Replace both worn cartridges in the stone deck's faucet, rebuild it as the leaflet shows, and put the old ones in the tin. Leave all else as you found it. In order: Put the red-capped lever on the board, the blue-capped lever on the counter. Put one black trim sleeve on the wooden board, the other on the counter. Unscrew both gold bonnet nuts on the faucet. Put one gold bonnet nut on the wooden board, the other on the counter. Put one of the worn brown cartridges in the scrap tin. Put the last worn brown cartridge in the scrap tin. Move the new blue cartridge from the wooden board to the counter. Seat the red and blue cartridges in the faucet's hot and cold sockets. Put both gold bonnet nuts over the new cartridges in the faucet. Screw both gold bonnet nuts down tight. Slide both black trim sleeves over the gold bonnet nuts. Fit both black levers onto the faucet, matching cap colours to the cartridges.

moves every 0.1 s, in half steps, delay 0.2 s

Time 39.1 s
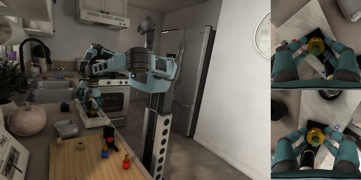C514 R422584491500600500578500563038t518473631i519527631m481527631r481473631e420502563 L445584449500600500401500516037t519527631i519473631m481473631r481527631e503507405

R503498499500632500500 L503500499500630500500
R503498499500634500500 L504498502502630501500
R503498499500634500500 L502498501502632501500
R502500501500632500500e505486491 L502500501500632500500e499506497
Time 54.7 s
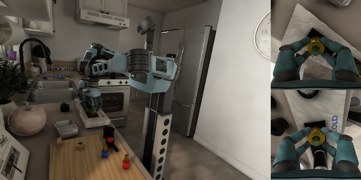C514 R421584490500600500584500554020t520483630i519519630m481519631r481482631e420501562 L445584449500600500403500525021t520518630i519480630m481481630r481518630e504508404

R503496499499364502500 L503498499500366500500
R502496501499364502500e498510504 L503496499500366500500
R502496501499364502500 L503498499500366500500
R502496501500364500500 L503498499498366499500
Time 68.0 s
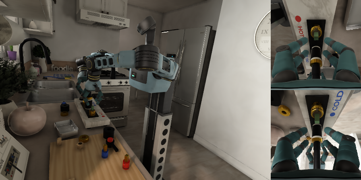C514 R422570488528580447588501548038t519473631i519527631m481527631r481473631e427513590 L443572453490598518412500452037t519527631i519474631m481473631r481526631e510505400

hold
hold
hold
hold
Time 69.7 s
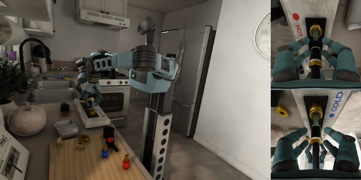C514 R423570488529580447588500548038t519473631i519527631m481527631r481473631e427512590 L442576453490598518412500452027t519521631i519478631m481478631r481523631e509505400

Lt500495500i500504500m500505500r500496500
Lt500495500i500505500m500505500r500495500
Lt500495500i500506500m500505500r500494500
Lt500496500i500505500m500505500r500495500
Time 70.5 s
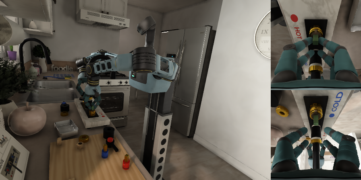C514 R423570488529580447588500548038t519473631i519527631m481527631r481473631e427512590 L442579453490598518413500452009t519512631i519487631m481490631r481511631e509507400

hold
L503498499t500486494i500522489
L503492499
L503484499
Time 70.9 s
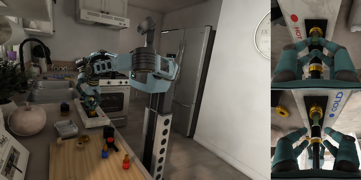C514 R423570488529580447588500548038t519473631i519527631m481527631r481473631e427512590 L442579453490598518413500452006t519510630i519488631m481495628r481506628e509507400

L503468499
L502458496
L494454481
L482460461
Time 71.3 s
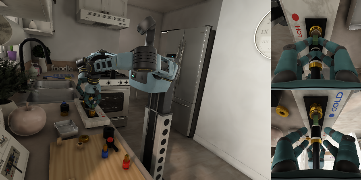C514 R423570488529580447588500548038t519473631i519527631m481527631r481473631e427512590 L442575453490598518413500452006t519510630i519488631m481495628r481506628e510505400

L468486431
L456514409
L450534394
L448542389
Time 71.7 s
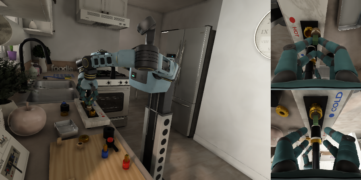C514 R423570488529580447588500548038t519473631i519527631m481527631r481473631e427512590 L437571443490598519412500452006t519510630i519488631m481495628r481506628e511506399

L450546390
L452550398
L463558420
L476562447
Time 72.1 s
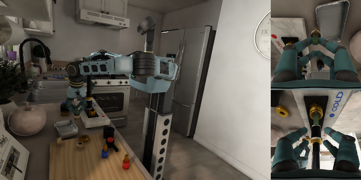C514 R423570488529580447588500548038t519473631i519527631m481527631r481473631e427512590 L428578426491598519412501452006t519510630i519488631m481495628r481506628e509511400

L490554472
L497540489
L501524498
hold
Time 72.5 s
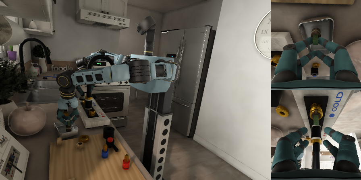C514 R423570488529580447588500548038t519473631i519527631m481527631r481473631e427512590 L424589417490598519412501452006t519510630i519488631m481495628r481506628e504519402

hold
hold
hold
R504512500t500505500i500494500m500496500r500505500 Lt500493497i500512495m500508496r500492496
R504526500 L503496499t499500500i500499500m500499500r500499500
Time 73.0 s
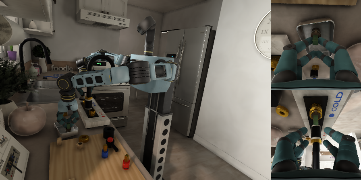C514 R423570488529580447588500548038t519473631i519527631m481527631r481473631e427512590 L424590417490598518412500452006t519510630i519488631m481495628r481506628e504520402

R504534500t500505500i500494500m500495500r500505500 Lt500502500i500498500m500498500r500502500
R503530499t500505500i500494500m500496500r500505500 Lt500504500i500496500m500496500r500504500
R502524501t500505500i500494500m500496500r500505500 L504496502t501511500i500490500m500489501r500511501
R502516501t500505500i500494500m500496500r500505500 L504492502t500512500i500490500m500486502r500513502
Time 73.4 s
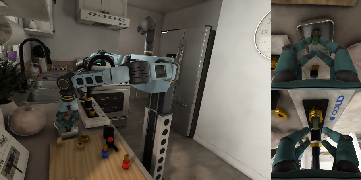C514 R423574488529580447588500548026t519479631i519521631m481522631r481478631e427513589 L424590417490598518413500452011t518512630i519485631m481493628r481508628e504520402

R502510501t500505500i500494500m500496500r500505500 L504484500i500493500m500487502r500512502
Rt500505500i500494500m500496500r500505500 L504476500t500504501r500508502
Rt500505500m500496500r500505500 L509466496m500495501r500505501
Rm500496500r500505500 L517460489
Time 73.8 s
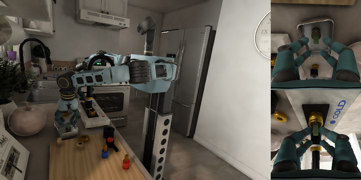C514 R423578488529580447588500548011t519486631i519513632m481517631r481485631e426514589 L424588417490598518413500452032t518524631i519476631m481479630r481521630e505518402

Rt500500499i500499499m500496500 L535462476
Rt500500499m500496500 L554472463500498500500e548476469
Rt500504499i500494498m500497499r500503499 L568484452
Rt500511496i500485494m500490495r500511495 L574492449500496500500
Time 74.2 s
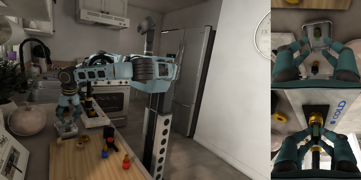C514 R423578488529580447588500548010t519487631i519513632m481513631r481489631e426514589 L427582414490598518413500451033t519525631i519476631m481476631r481524631e508516400

Rt500516493i500477489m500482491r500519490 L575496447
R503498499t500517492i500475487m500481490r500519489 L575500447501496498500
R503492499t500516493m500484492r500516491 L575500447
R502482501m500485492 L575500447501496498500
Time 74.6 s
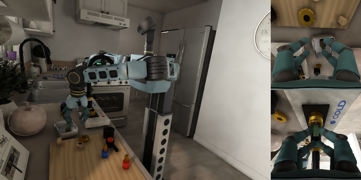C514 R423578488529580447588500548006t519489630i519512631m481507628r481496628e426514589 L441581404489598518414499449033t519525631i519476631m481476631r481524631e523513391

R502468501t500515493 L575500447
R500456500 L577500448m500499500
R481452492 L576500450501498498500
R459458483 L574500449501496498500
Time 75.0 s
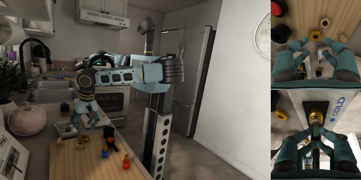C514 R423573488529580447588500548006t519489630i519512631m481506628r481496628e427513589 L454581394488598518415499448033t519525631i519476631m481476631r481524631e536514388

R429484467 L572500450
R411510451 L568500452
R418528425 L561500458498498499500
R440532403 L554500463
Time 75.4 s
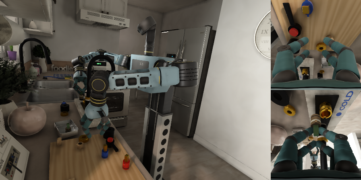C514 R414569484529580447588500548006t519489630i519512631m481506628r481496628e425512586 L465581386488598518416500446033t519525631i519476631m481475631r481524631e545515386

R479528385 L543500471
R511522377e480502379 L534500479
R533518373499502502500 L522498489
R539516374 L511498497
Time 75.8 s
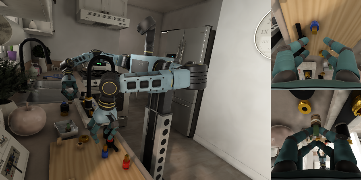C514 R405574467530580448587499549006t519489630i519512631m481506628r481496628e418513567 L474581380488598517416499445033t519525631i519476631m481475631r481524631e554516386

R542516373
R541516375
R541518375
R540524381
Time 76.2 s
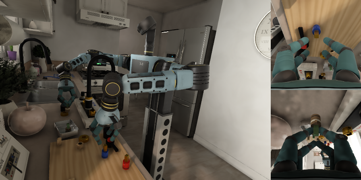C514 R411577444530580448587499549006t519489630i519512631m481506628r481496628e418514547 L476581379489598517416500445033t519525631i519476631m481475631r481524631e556516387

R534536405
R524548433
R513548466
R506540489
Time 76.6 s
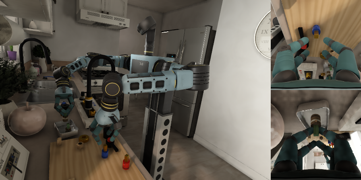C514 R417583423530580448587499549006t519489630i519512631m481506628r481496628e424521523 L476581378489598517416500445033t519525631i519476631m481475631r481524631e556516387

R502524501
hold
hold
hold
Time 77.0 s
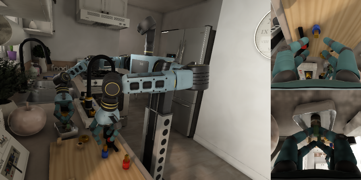C514 R418589421529580447588500548006t519489630i519512631m481506628r481496628e426524521 L476581379489598517416500446033t519525631i519476631m481475631r481524631e556516387

hold
hold
hold
R500498504 L500498504
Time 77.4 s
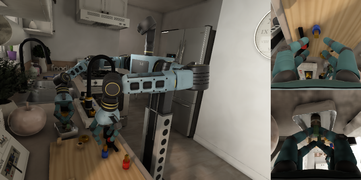C514 R418589421529580447588500548006t519489630i519512631m481506628r481496628e426524521 L476581378489598517416500445033t519525631i519476631m481475631r481524631e556516387

R499498506 L499498506
hold
R502498505
hold
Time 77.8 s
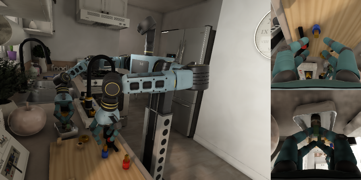C514 R418589422529580447588500548006t519489630i519512631m481506628r481496628e426524521 L476581379489598517416500445033t519525631i519476631m481475631r481524631e556516387

hold
hold
R501496503t500508497i500485494m500492496r500509496 L499510502t500494500i500505500m500504500r500496500
Rt500501500i500499500m500499500r500501500 L499524502
Rt500498500i500502500m500502500r500498500 L499532502500502500500t500494499i500505500m500504500r500496500
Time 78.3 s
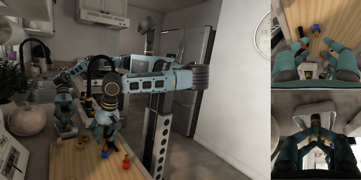C514 R418589422529580447588500548006t519489631i519512631m481507628r481496628e425524521 L476582379489598517416500445031t519523631i519476631m481476631r481523631e556516387

Rt500496500i500504500m500504500r500496500 L501532503t500494499i500505500m500504500r500496500
R503496504t500491500i500509499m500509501r500489501 L501524503t500495500i500505500m500504500r500496500e491498500
R502492505t500488500i500511499m500513502r500485502 L501516503t500496500i500505500m500504500r500496500
R502482505t500491500m500512502r500486502 Lt500496500i500505500m500504500r500496500
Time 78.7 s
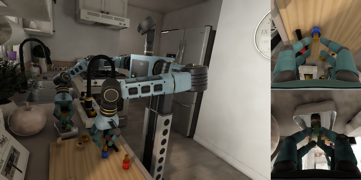C514 R418588421529580447588500548016t519484631i519517632m481511629r481491629e425524521 L475587379489598518416500446016t519515631i519483631m481481631r481518631e555518386

R500472504i500504500 Lt500496500i500505500m500504500r500496500
R502456505t500499500m500505501r500495501 Li500504500m500504500r500496500
R498446512502500501500 Lt500501500i500500499m500504500r500496500
R492446537505500503500r500498500 Li500500499m500504500r500496500
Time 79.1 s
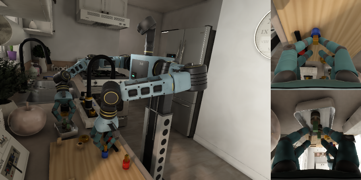C514 R418585422529580447588500548033t519475631i519524631m481522631r481478631e425523522 L475588379489598517416500446009t519512631i519487631m481485631r481514631e554517386

R485456562511500506500 Lt500493497i500510496m500507497r500493497
R478470584512500507500 Lt500487495i500519492m500515493r500485493
R474482592514500507500e482460560 Lt500483492i500525488m500520489r500480489
R474492597516498508500e486462556 L501492503m500516491r500485491
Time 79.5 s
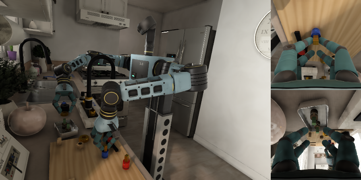C514 R415576430526583451588501547033t519475631i519525631m481524631r481476631e422514530 L475588379489598518416500446007t519511631i519488630m481493629r481506629e554517386

R474494597518498509500 L500484504r500485492
R475496595520498509500 L496468507t500485493
R475496595520500509500 L488454519
R474496597522500509500 L467450541
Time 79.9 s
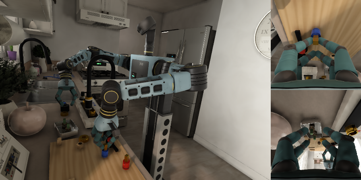C514 R411575445522588458588501548033t519475631i519525631m481524631r481476631e420508538 L475587379489598518416500446006t519511630i519488631m481494628r481505628e555517386

R473496599519500510500 L444458568
R473496599519500510500 L426474588500502500500
R471498598519498510500 L417486597
R472498596519498508500 L415496600500502500500e409484509
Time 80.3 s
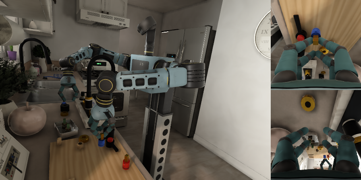C514 R406575463516594469588501547033t519475631i519525631m481524631r481476631e419503551 L467579388489598517416500446006t519511630i519488631m481494628r481505628e549514386

R476498593517500507500 L415498600502502501500e407486514
R478496584514500507500 L415500600502504501500e403488521
R481496574511500506500 L415500600e402494527
R485498558e501512537 L415500600e401496534
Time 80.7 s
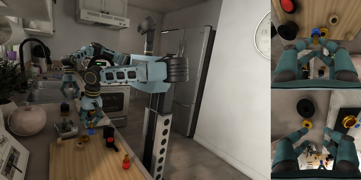C514 R402574478512597478588500548033t519475631i519525631m481524631r481476631e420500559 L453579403490598518415500448006t519511630i519488631m481494628r481505628e537512388

R488498544e499516531 L415500600499502502500
R495500527e498516517 L415500600
R497500514502500501500 L417500601499502502500
L419500602501502503500
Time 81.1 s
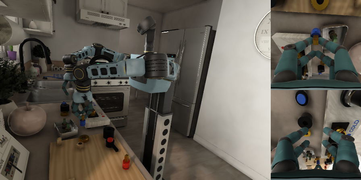C514 R399574488510598481588500548033t519475631i519525631m481524631r481476631e421502568 L436579423490598518414501449006t519511630i519488631m481494628r481505628e515511396

L419500602501502503500
L423500604501502503500
L426504606
L429510605501502503500
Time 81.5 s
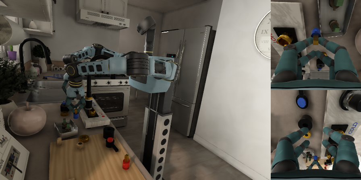C514 R398574488510598481588500548033t519475631i519525631m481524631r481476631e421502568 L422579441491598518413501450006t519511630i519488631m481494628r481505628e499513408

R504498500 L434522599
L451540576
L470554548
L487552520498500504500
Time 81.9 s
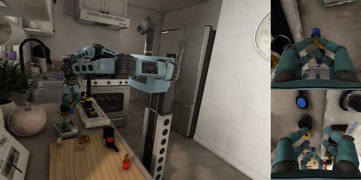C514 R398574489510598481588500548033t519475631i519525631m481524631r481476631e421502568 L410583459491598519413502451006t519511630i519488631m481494628r481505628e487517424

L498540504
L503522499
hold
hold
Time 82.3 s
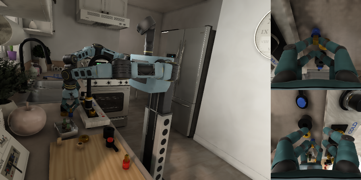C514 R398574488510598481588500548033t519475631i519525631m481524631r481476631e421502568 L408591461490598518413500452006t519511630i519488631m481494628r481505628e485522428

Lt500485494i500525487
hold
R503498499
hold
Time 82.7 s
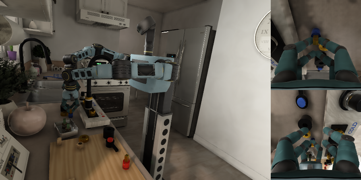C514 R398574489510598481588500548033t519475631i519525631m481524631r481476631e421502568 L408591462490598518413500451006t519511631i519489631m481494628r481505628e485522428

R504498497 L505500496
R505498496 L507500495
L507500495
hold
hold
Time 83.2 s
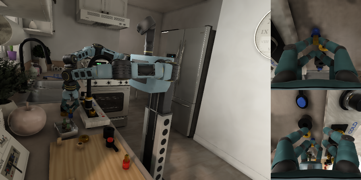C514 R398574488510598481588500548033t519475631i519525631m481524631r481476631e421502567 L408591461490598518413500451006t519511631i519489631m481494628r481505628e485522428

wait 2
Lt500492497i500513495m500507497r500493497
L503498499t500499500i500499500m500501500r500501500
Lt500502500i500498500m500498500r500502500
Lt500504500i500496500m500496500r500504500
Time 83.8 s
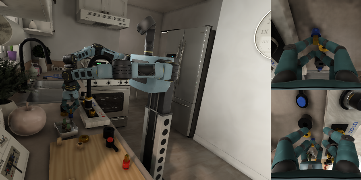C514 R399574488510598481588500548033t519475631i519525631m481524631r481476631e421502567 L408591461490598518413500451007t519511631i519488631m481494628r481506629e485522428

L504496500t500511500i500491500m500489501r500511501
L504492500t500512500i500488500m500486502r500514502
L504476500i500492500m500488502r500513502
R506498497 L506462497502502501500t500503500m500492501
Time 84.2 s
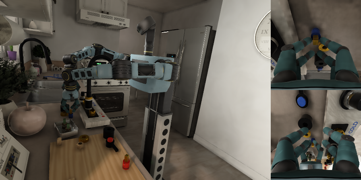C514 R398574488510598481588500548033t519475631i519525631m481524631r481476631e421502567 L408591461490598518413500451026t519521631i519479631m481484630r481515630e486521428

R512504477 L522446480502508501500m500495501r500505501
R523510453 L541442461500514500500
R532518426 L565454437500520500500
R540522408 L581472419501522498500
